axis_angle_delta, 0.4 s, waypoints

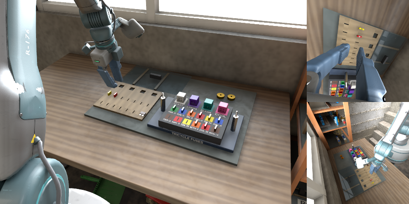R 567 204 111, 20 -1 -98, 98 -1 20, 23. Base. Camera -29 -254 559, 71 37 -60, 44 -90 -4

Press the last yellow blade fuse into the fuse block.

position: 1.8 5.8 -4.4; rotation: 0.76 0.40 0.51 0.8
base: 0.0 0.0 0.0
